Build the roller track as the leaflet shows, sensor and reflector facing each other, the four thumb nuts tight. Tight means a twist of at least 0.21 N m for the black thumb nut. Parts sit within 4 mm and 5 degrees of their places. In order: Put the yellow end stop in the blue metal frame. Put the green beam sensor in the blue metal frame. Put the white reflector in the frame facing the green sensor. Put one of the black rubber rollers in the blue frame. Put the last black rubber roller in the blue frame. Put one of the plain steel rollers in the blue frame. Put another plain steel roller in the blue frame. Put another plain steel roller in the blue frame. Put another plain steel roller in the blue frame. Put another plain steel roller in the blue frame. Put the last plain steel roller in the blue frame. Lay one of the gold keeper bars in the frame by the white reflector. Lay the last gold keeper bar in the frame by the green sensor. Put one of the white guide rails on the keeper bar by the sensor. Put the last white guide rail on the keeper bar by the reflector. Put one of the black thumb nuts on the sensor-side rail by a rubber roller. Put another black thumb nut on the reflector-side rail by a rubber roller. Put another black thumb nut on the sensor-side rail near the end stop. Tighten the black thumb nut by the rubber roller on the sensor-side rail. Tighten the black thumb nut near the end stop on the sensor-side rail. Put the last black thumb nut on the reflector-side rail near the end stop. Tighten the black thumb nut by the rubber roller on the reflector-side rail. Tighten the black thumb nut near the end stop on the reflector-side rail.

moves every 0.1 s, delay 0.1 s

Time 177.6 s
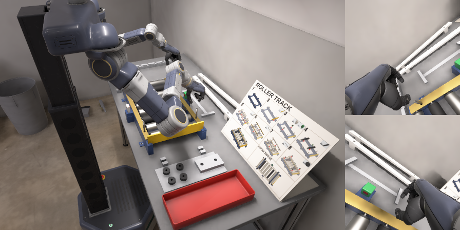C538 R532676503501600501594498535016t516525623i516569624m507543573r490540566l479539559e499637415 L504655570501600501406502465022t515479624i515427625m506457574r490460566l479461560e410632588

R539501490 L549491511500500500500e544482506
R540501490500500500500 L550499511e541484501
R540501489 L548510511500500500500e537489496
R539501490500500500500 L545519511e532494492
R536501491 L537531509500500499500e525500489
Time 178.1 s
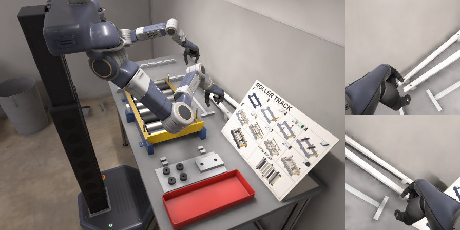C538 R555677498500600501594499535023t515521624i515573625m507543574r490540566l478539560e504631413 L531657576500600500406500465023t515479624i515426625m506457574r490460566l479461560e432624588

R534501492500500500500 L528539508500500499500
R530502492 L516542505
R526503493 L508541503
R517509495 L502537502
R510513497 L499529501
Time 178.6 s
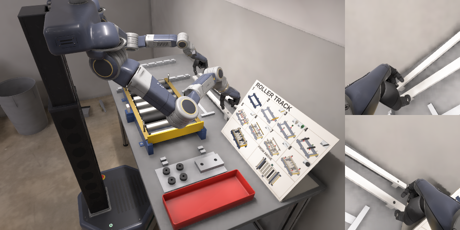C538 R570679495500600500594500535023t515521624i515573625m507543574r490540566l478539560e507628415 L540676579500600500406500465023t515479624i515426625m506457574r490460566l479461560e437627583

R503509498 L498516500
R500502499
L499500500
hold
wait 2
R498500500 L499499500
